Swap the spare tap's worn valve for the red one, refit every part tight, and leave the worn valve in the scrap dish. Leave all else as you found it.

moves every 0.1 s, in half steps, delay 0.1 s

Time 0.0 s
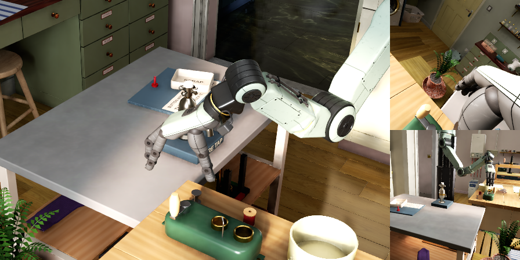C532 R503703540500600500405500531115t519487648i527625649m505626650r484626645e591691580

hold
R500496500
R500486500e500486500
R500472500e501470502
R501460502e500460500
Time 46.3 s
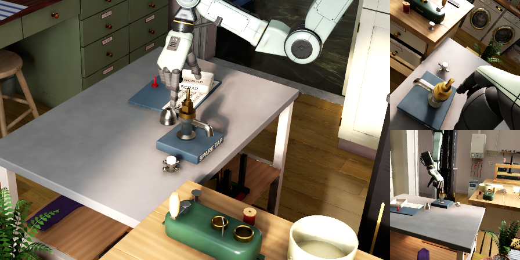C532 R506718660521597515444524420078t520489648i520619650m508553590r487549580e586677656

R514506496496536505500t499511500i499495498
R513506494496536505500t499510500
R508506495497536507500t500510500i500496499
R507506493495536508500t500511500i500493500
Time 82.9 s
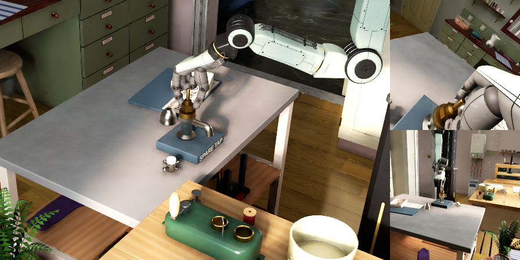C532 R509722648497600495413500550013t517534648i520578650m508554576r487552568e623685646

R496502490500566500500
R495502492500570500500
R494502490500574500500
R492502491500580500500
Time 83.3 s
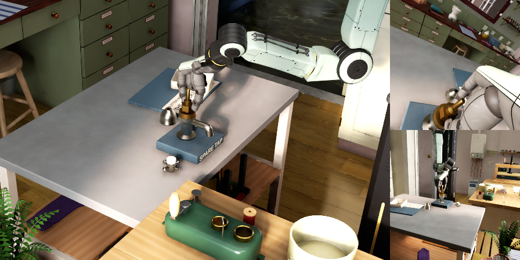C532 R509722648494600497450500586013t518534648i520578650m508554576r487552568e615684644

R491502494499578498500
R490502495501562497500
R491502496502542499500t510516496i502485496
R489502498500520500500
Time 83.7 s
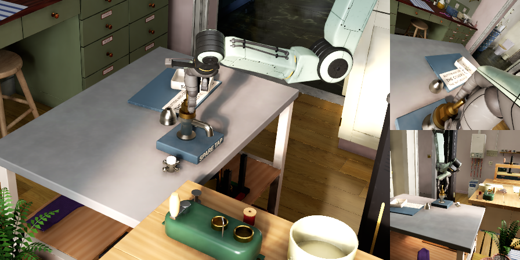C532 R510722647494600500499500600013t518534648i520578650m508554576r487552568e600682639

hold
hold
Rt505510498i501491498
Rt500502500i500499500
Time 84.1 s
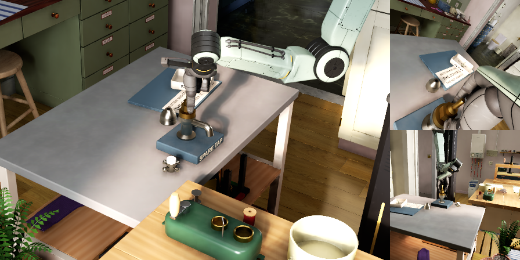C532 R510722647494600500504500600013t519534648i520578650m508554576r487552568e597681638

R488502500500498500500t499500500i500501500
Rt501499500
Ri500500499
R498500501499496503500t502500500
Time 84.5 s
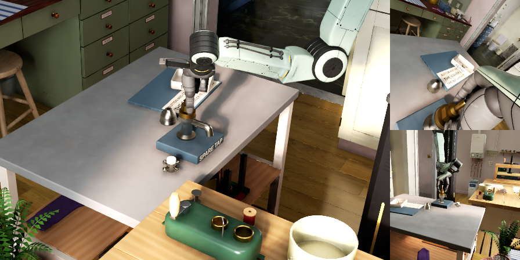C532 R509722647495600500503500600018t517531649i520581650m508554576r487552568e597681638

R503498501499488503500t502498500i500503500
R508496502500478500500t502493499i499507500m500499505r500498505
R518498503499472498500t502489499i499511500m500500507r500497508
R525500503496470500500t501489500i500511500m500500507r500497508
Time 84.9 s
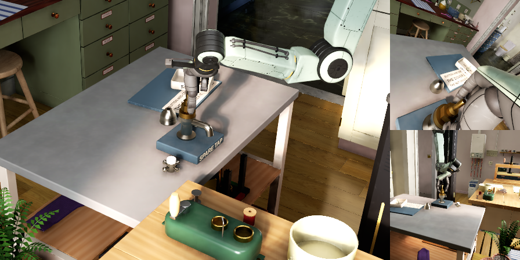C532 R510722647495600499491500600024t519526648i520586650m508553579r487550571e600682639

R532500501491470501500t500490500i500510500m499500507r500499506
R534498497487472499500t500490500i500510500m499499506r500500504
R530494491483476496500t500490500i500510500
R525488484478478495500t500489500i500511500m500500502
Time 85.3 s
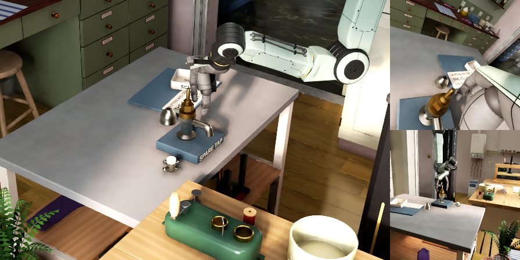C532 R517722646496599490469508595045t519512648i519600650m508553588r487549579e612684643

R520484483477480493500t500489500i500511500r500500501
R514482484480482494500t500489500i500510500
R508490490488488496500t500489500i500510500m500500501
Rt500490500i500510499
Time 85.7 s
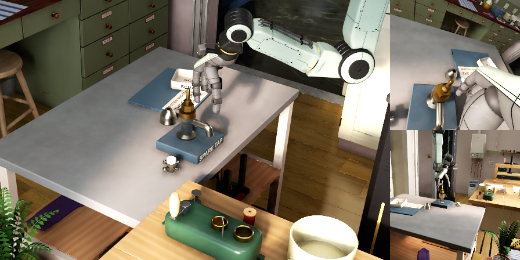C532 R521718642502597475456523587066t519498648i519615650m508553589r487549580e617684645

Rt500491499i500508498
R500500500
hold
hold
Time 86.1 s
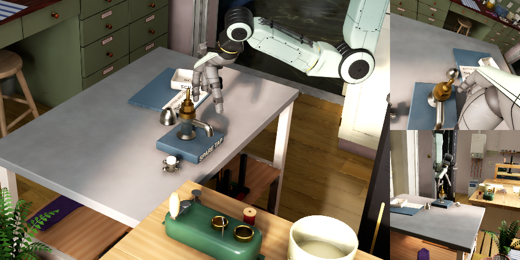C532 R521718641503597474455524586082t519488648i519624648m508553590r487549580e617684645

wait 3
Ri501501501m500500502
Ri503501501m499502518r500498509
Ri506500501m498516542r499506537
Ri506500501m498553553r497535560
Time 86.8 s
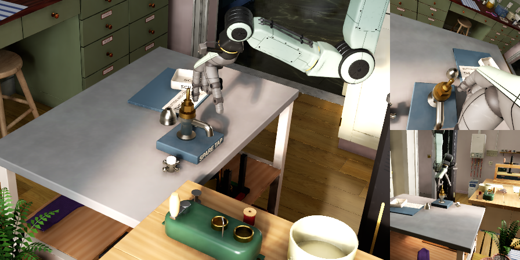C532 R521718641503597474455524586083t519487647i521625648m507553603r487547587e617684645

Ri505500500m499567537r497567552
Rm500546514r499562525
Rm500525501r500536503
Ri500504499r500519498
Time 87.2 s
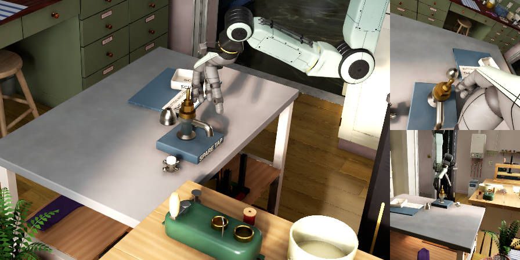C532 R521718641503597474455524586113t519487647i527621650m506618650r484613647e617684645

hold
hold
hold
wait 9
R468500499
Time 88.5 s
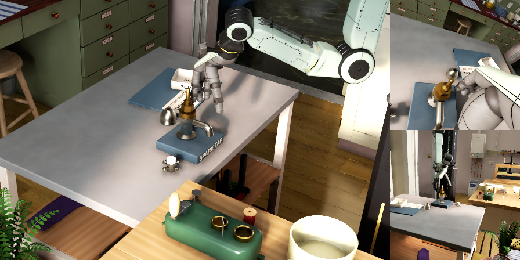C532 R521718641503597474455524586115t519487647i527624649m505625650r484626646e617684645

R435500494
R416500476
R413500456
R434500445
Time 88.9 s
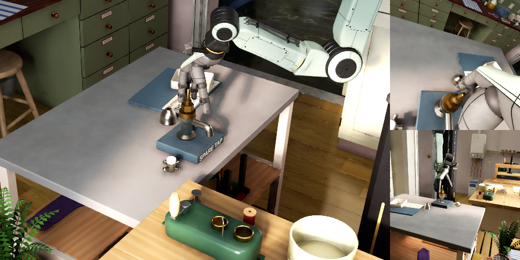C532 R509718639503597474456525586115t519487647i527624649m505625650r484626646e605683643

R467498448498502501500
R508498476
R539498506
R551500524
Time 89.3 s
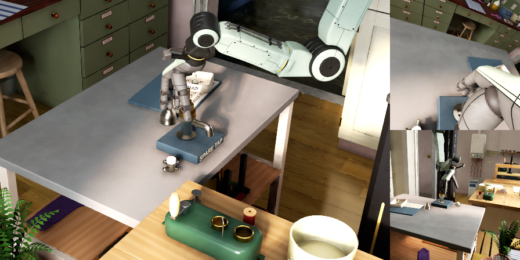C532 R501718630503597474456525586115t519487647i527624649m505625650r484626646e596681639

R554500529
R556500528r498494502
R558502527r499497501
R555502531m498494501
